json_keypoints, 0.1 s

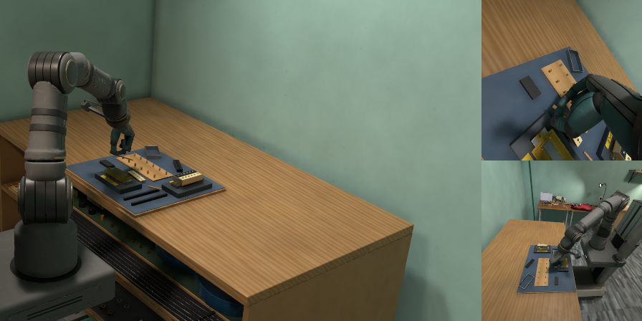R 431 284 60, -22 0 -98, 95 24 -21, 0, tips 15 32 90, 16 45 92, 6 38 53. Base. Camera -618 -1243 843, 65 66 -38, 73 -67 10
{"arm": {"points": [457.0, 284.0, 177.2, 421.6, 281.9, 62.2, 440.6, 286.7, 58.0], "thumb": [14.7, 32.4, 90.3], "index": [15.7, 44.9, 91.8], "middle": [5.7, 37.7, 53.2]}, "base": [0.0, 0.0, 0.000]}

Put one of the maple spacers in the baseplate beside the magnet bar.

{"arm": {"points": [452.1, 260.3, 174.8, 412.0, 262.9, 61.3, 431.3, 264.2, 56.2], "thumb": [15.7, 38.0, 87.3], "index": [16.8, 39.4, 88.5]}, "base": [0.0, -0.1, 0.000]}
